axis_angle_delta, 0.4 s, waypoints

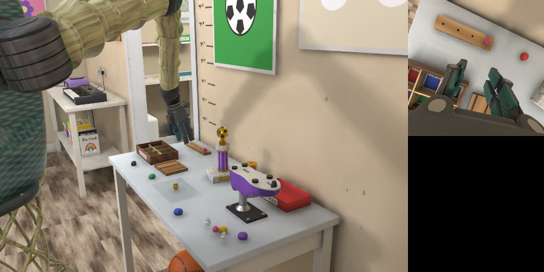R 925 -38 860, 25 -12 -96, -45 -89 0, 48. Base. Camera -407 -877 1344, 84 46 -29, 48 -88 -3

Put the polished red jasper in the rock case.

position: 1.6 -16.1 -1.3; rotation: -0.39 -0.83 0.40 17.3
base: 0.0 0.0 0.0
